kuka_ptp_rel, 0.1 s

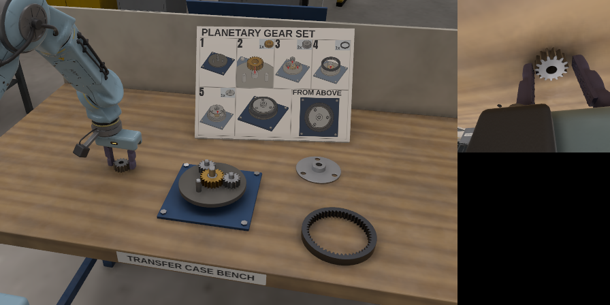R joints 19 43 13 101 -25 43 -8, 579 -96 20, 0 0 -100, -5 -100 -1, 47. Torso joints 525. Base. Camera -240 -557 644, 81 17 -56, 20 -98 0

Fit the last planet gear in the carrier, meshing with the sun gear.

PTP_REL {A1 0.00, A2 0.04, A3 0.00, A4 0.01, A5 0.01, A6 -0.06, A7 0.03}
